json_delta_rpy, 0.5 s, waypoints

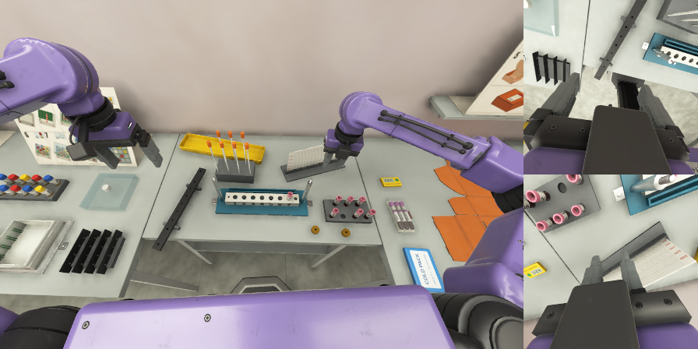R 488 -250 152, 0 1 -100, 25 97 1, 31. L 415 284 290, 0 0 -100, 0 -100 0, 94. Base. Head -3 56. Camera 122 -3 648, 56 -3 -83, -5 -100 0

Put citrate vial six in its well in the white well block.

{"right": {"position": {"x": -84.7, "y": -69.2, "z": -43.9}, "rotation": {"roll": -0.3, "pitch": 0.1, "yaw": -31.3}}, "left": {"position": {"x": -0.9, "y": -0.2, "z": 1.0}, "rotation": {"roll": 0.1, "pitch": -0.1, "yaw": 0.0}}, "head": {"pan": 0.0, "tilt": -0.1}}
